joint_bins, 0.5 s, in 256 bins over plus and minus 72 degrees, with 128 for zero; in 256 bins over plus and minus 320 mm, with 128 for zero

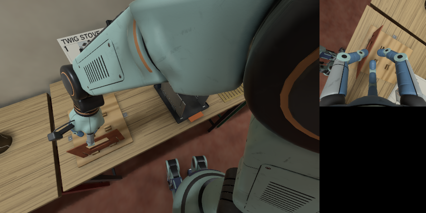R joints -53 11 111 21 42 19, 201 435 161, -18 39 -90, 94 33 -4, 26, tips 0 -21 147, 18 11 147, -18 10 146. Torso joints 197. Camera 41 202 615, 47 -6 -88, -12 -99 0

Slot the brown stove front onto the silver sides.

128 130 129 129 125 126 16 128 130 127 125 127 127 131 127 127 128
